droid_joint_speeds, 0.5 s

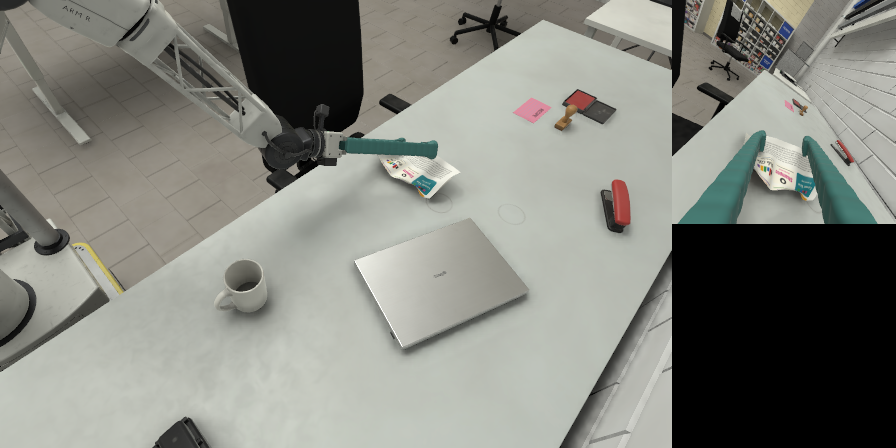R joints -64 34 111 -11 -34 -26, 528 1053 817, 31 88 -36, 86 -9 51, 95. Torso joints 185. Camera 943 306 1535, -41 45 -79, 70 71 4

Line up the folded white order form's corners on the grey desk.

[0.11, 0.02, -0.12, -0.75, 0.11, 0.89, 0.56, 0.000]
